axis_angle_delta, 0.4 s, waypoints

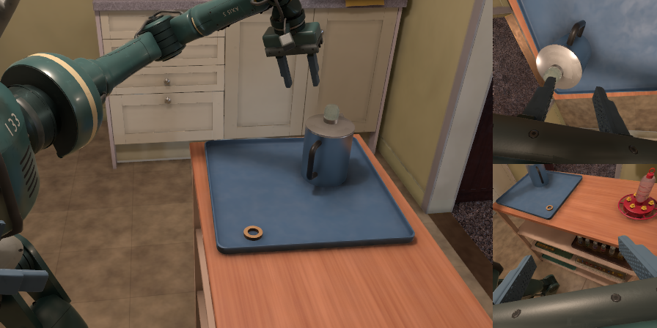R 306 -127 312, 37 76 -53, 92 -39 7, 110. L 383 594 263, 22 21 -95, -97 -7 -24, 50. Camera 709 -419 705, -34 78 -53, 91 42 4

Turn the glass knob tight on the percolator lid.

done
